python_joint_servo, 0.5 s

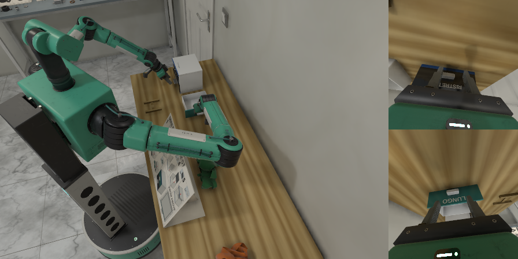R joints 69 57 -90 107 -104 44 -5, 590 -214 84, 31 45 -84, -82 57 0, 66. L joints 92 31 -125 88 75 -31 -146, 701 147 50, 39 -27 -88, 58 82 1, 50. Torso joints 677. Base. Camera -185 -849 1148, 47 42 -78, 63 -77 -4
right.servo_j([1.197, 1.003, -1.568, 1.874, -1.815, 0.764, -0.086])
right.gripper.move(0.066)
left.servo_j([1.612, 0.543, -2.184, 1.529, 1.309, -0.538, -2.557])
left.gripper.move(0.050)
torso.move(0.677)
base.move(0.000, 0.000, 0.000)

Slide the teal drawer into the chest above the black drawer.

right.servo_j([1.127, 0.923, -1.583, 1.786, -1.902, 0.705, -0.057])
left.servo_j([1.612, 0.543, -2.184, 1.529, 1.308, -0.538, -2.556])
